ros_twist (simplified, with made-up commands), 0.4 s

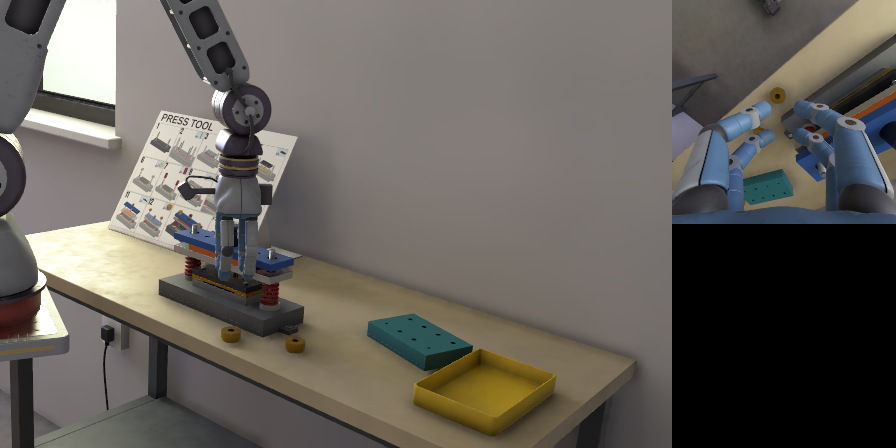R 652 -34 917, 1 0 -100, 23 97 0, 24, tips 18 -21 146, 18 19 145, -18 18 146, -18 -19 146. Camera 214 -1160 1308, 46 85 -25, 89 -46 8

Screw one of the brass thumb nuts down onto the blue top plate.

twist: {linear: {x: -0.006, y: -0.021, z: -0.169}, angular: {x: 0.01, y: 0.01, z: 0.72}}
gripper: {position: 0.029}
thumb: {thumb_x: 0.000, thumb_y: -0.006, thumb_z: 0.003}
index: {index_x: 0.000, index_y: 0.019, index_z: 0.005}
middle: {middle_x: 0.000, middle_y: 0.017, middle_z: 0.005}
ring: {ring_x: 0.000, ring_y: -0.016, ring_z: 0.005}
